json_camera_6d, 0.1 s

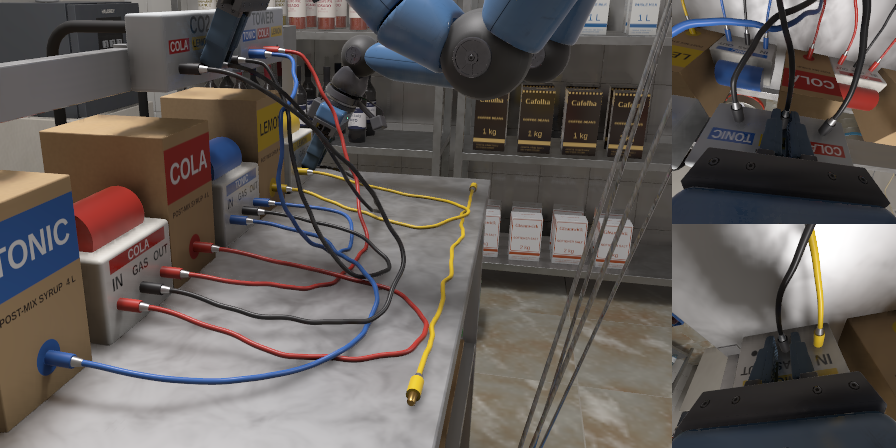R -45 -125 1369, -42 82 39, -26 30 -92, 21. L -155 -217 907, -41 83 39, -26 31 -92, 12. Base. Camera 364, 0 -95 -31
{"right": {"position": [-0.045, -0.125, 1.369], "rotation": [0.872, 0.482, -0.086, -0.259, 0.304, -0.917], "gripper": 0.021}, "left": {"position": [-0.155, -0.217, 0.907], "rotation": [0.877, 0.472, -0.087, -0.256, 0.305, -0.917], "gripper": 0.012}, "base": [0.000, 0.000, 0.000]}

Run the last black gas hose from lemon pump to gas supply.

{"right": {"position": [-0.044, -0.126, 1.368], "rotation": [0.872, 0.483, -0.086, -0.259, 0.304, -0.917], "gripper": 0.021}, "left": {"position": [-0.173, -0.218, 0.911], "rotation": [0.862, 0.502, -0.075, -0.257, 0.305, -0.917], "gripper": 0.000}, "base": [0.000, 0.000, 0.000]}
